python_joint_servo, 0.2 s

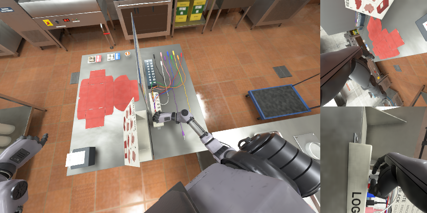R joints -15 10 99 93 -48 -151, 429 -137 52, 88 23 -42, -11 95 29, 6, tips 15 32 108, 22 61 109, 5 44 71, -11 41 63, -27 38 58. L joints 3 55 123 49 -59 -72, 546 431 353, 76 41 -49, -28 90 33, 71, tips 15 12 123, 26 -104 124, 5 -44 74, -11 -40 66, -27 -37 59. Torso joints 559. Base. Head -34 69. Camera 206 -32 843, 30 -20 -93, -57 -82 0
right.servo_j([-0.264, 0.167, 1.724, 1.621, -0.841, -2.634])
right.gripper.move(0.006)
right.move_thumb(0.015, 0.032, 0.108)
right.move_index(0.022, 0.061, 0.109)
right.move_middle(0.005, 0.044, 0.071)
right.move_ring(-0.011, 0.041, 0.063)
right.move_little(-0.027, 0.038, 0.058)
left.servo_j([0.059, 0.964, 2.153, 0.850, -1.027, -1.264])
left.gripper.move(0.071)
left.move_thumb(0.015, 0.012, 0.123)
left.move_index(0.026, -0.104, 0.124)
left.move_middle(0.005, -0.044, 0.074)
left.move_ring(-0.011, -0.040, 0.066)
left.move_little(-0.027, -0.037, 0.059)
torso.move(0.559)
base.move(0.000, 0.000, 0.000)
head.move(-0.601, 1.201)

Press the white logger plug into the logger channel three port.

right.servo_j([-0.270, 0.167, 1.755, 1.599, -0.839, -2.602])
right.gripper.move(0.010)
right.move_thumb(0.015, 0.029, 0.109)
right.move_index(0.023, 0.064, 0.110)
right.move_middle(0.005, 0.043, 0.074)
right.move_ring(-0.011, 0.040, 0.066)
right.move_little(-0.028, 0.037, 0.060)
left.gripper.move(0.072)
left.move_ring(-0.011, -0.039, 0.066)
